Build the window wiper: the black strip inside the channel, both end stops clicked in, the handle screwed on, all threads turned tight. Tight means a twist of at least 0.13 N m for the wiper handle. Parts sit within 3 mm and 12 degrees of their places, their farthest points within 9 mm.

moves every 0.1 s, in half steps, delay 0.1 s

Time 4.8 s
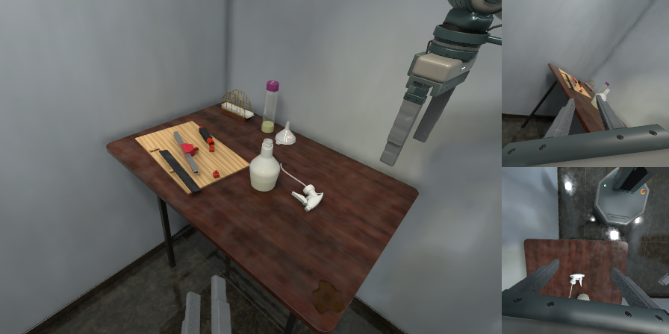C537 R578571358500600500425500434128e661518341 L488617312488500599568427508052e457635173

B529549492
B532553491
B533556490
B533557490
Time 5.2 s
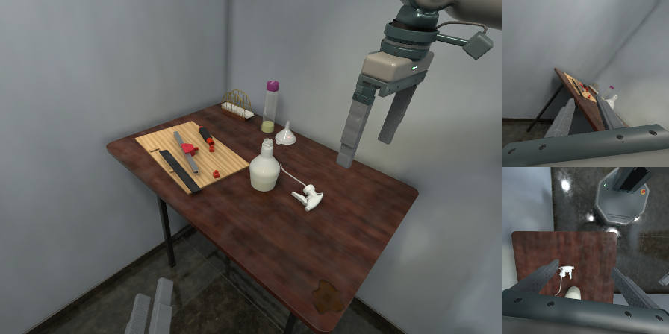C537 R557571354500600500423500436128e641518336 L466618310490500600568427507052e433634172

B532556490
B530552491
B528547492
B524541493
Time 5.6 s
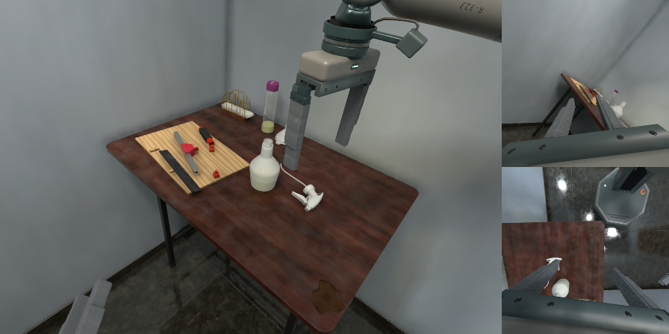C537 R534571350500600500421500438128e618518329 L442618309493500600568427504052e405634172

B519533495
B513523496
B507512498
L506496500 B504505498
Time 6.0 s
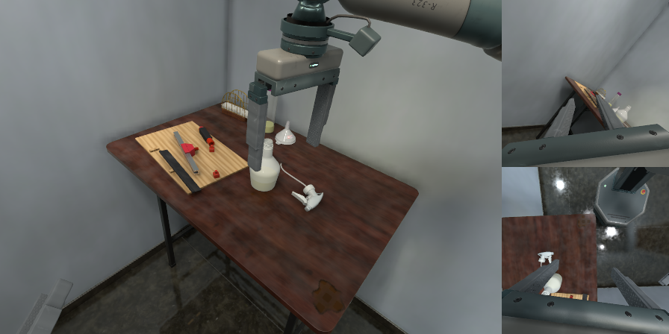C537 R521571349500600500420500439128e604518326 L429618308495500600568427503052e387634172

B506503497
B514507492
L496502501500500500500 B523512487
B532517483
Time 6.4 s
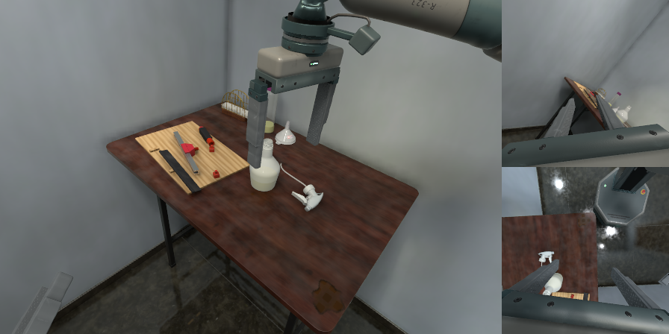C537 R521571351500600500419500441128e601518326 L428617312497500600569427502052e383634175

B538520479
L500498497 B544523476
B550525472
B555527470
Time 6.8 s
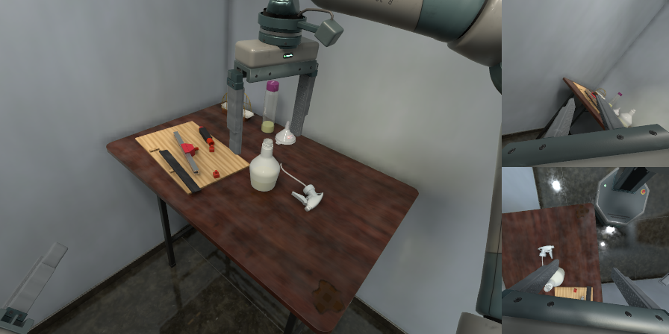C537 R513571360500600500416500446128e593518330 L417617328503500600569427498052e367634192

B558529468
B561530466
B563531465
B563531465
